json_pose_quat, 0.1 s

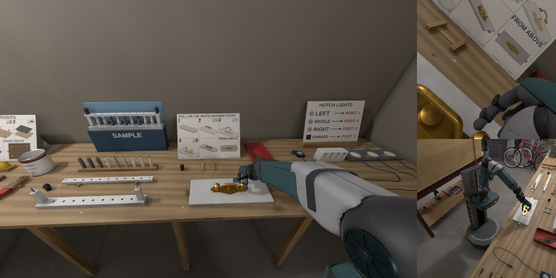R 528 121 904, 0 0 -100, 98 22 0, 16, tips 7 24 125, 24 66 126, 7 44 70. Base. Head 12 31. Camera 28 191 1451, 84 17 -52, 20 -98 0
{"arm": {"position": [0.528, 0.121, 0.904], "rotation": [0.000, 0.625, 0.781, 0.000], "gripper": 0.016, "thumb": [0.007, 0.024, 0.125], "index": [0.024, 0.066, 0.126], "middle": [0.007, 0.044, 0.070]}, "base": [0.000, 0.000, 0.000], "head": [0.201, 0.543]}

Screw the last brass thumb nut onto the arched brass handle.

{"arm": {"gripper": 0.004, "thumb": [0.000, 0.033, 0.124], "index": [0.030, 0.057, 0.125]}, "head": [0.201, 0.545]}
